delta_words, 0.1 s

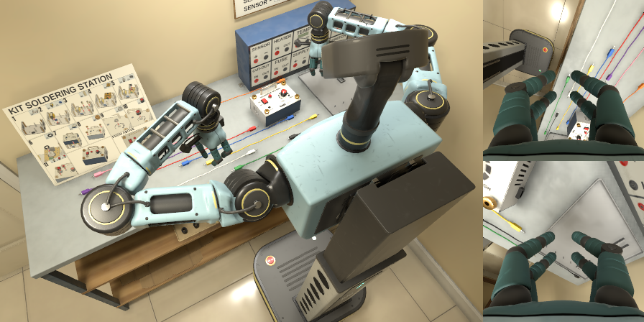R 253 838 947, 13 99 -4, 31 -1 95, 23, tips 19 -20 131, 19 20 131, -19 20 131, -19 -20 131. L -118 743 506, 0 100 0, -72 0 70, 21, tips 18 18 131, 19 -19 131, -19 -19 131, -19 19 131. Base. Camera 963, -4 84 54, 100 5 0

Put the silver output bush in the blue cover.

R right 86 down 1 away 46 ccw 20 tipright 4 open 1t500500500i500500500m500501500r500500500 L right 0 tipaway 0i500500500m500501500r500500500 B500500500
